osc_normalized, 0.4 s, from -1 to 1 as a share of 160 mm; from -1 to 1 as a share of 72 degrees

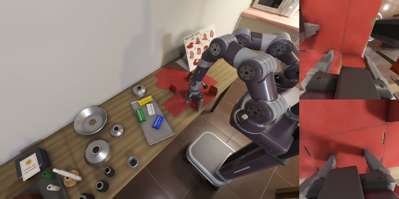R 445 -9 15, 0 0 -100, -2 -100 0, 92. L 353 111 33, -22 0 -98, -98 0 22, 94. Base. Camera 128 723 844, 46 -40 -79, -66 -75 -1

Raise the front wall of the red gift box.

[0.000, 0.000, 0.000, 0.000, 0.000, 0.000, -0.95, 0.125, 0.003, 0.170, 0.000, -0.046, -0.002, -1.00, 0.000, 0.000, 0.000]
